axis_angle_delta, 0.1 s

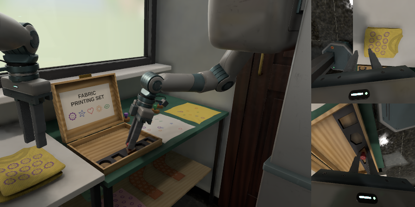R 431 106 53, 14 30 -94, -90 43 0, 22. L 407 444 203, 0 -1 -100, 96 27 0, 40. Base. Camera -194 602 502, 66 -67 -33, -70 -71 3

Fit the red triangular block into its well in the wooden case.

right position: 0.1 0.1 -0.1; rotation: 0.81 -0.53 0.24 0.1; gripper: 1.4
left position: 0.0 0.0 0.0
base: 0.0 0.0 0.0
